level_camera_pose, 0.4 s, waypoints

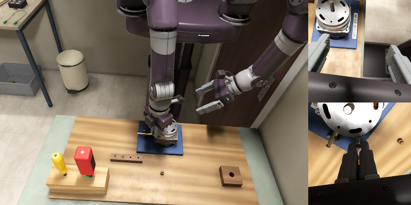R 55 669 468, 0 100 0, 68 0 -73, 8. L 223 600 573, -70 71 8, 11 0 99, 94. Base. Camera 800, 5 73 68, 100 -7 0
R514667367500600500568500427008 L556650393430571508511500599094 B500500500

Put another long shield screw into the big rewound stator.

R514669367500600500568500427000
